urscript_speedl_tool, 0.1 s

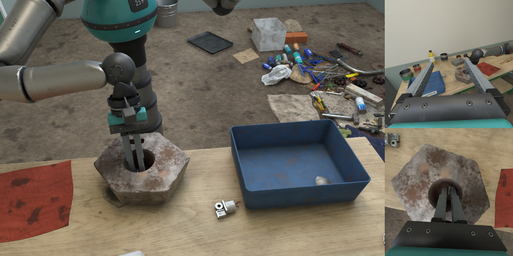R -142 539 471, 8 93 -36, -97 0 -22, 10. L 79 237 756, -26 7 -96, -97 0 26, 80. Camera 1436, -2 66 75, 100 3 0

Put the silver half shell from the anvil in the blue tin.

speedl(in_tool([0.000, 0.000, 0.000, 0.00, 0.00, 0.00]), a=5) # right
rq_move(224) # right
speedl(in_tool([0.000, 0.000, 0.000, 0.00, 0.00, 0.00]), a=5) # left
rq_move(0) # left
